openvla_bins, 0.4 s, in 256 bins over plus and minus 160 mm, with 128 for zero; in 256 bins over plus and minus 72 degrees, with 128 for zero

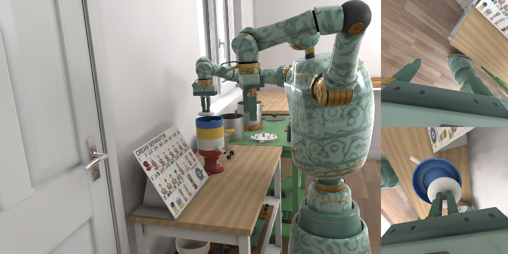R 78 -86 1791, 7 97 24, -94 -2 35, 12. L 183 -44 1114, 8 97 24, 0 -24 97, 110. Base. Camera 662, -8 -97 -24

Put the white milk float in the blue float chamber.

136 147 120 129 128 128 0 128 128 128 128 128 128 255 128 128 128
